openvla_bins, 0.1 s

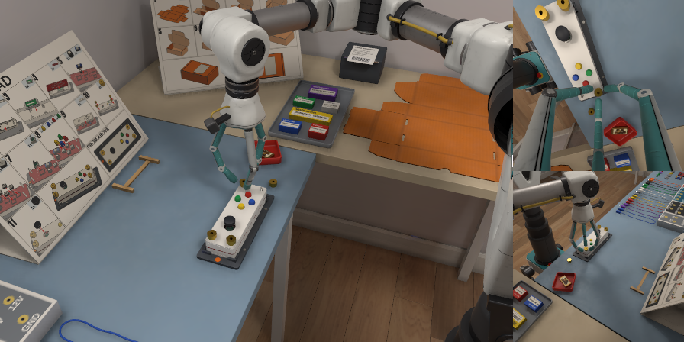R -26 17 970, 0 79 62, -34 -58 74, 24, tips 0 -19 199, 16 10 199, -16 9 199. Base. Camera 1470, 1 -78 -62

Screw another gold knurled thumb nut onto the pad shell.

128 128 128 128 93 100 36 128 128 128 128 128 128 128 128 128 128 128 128
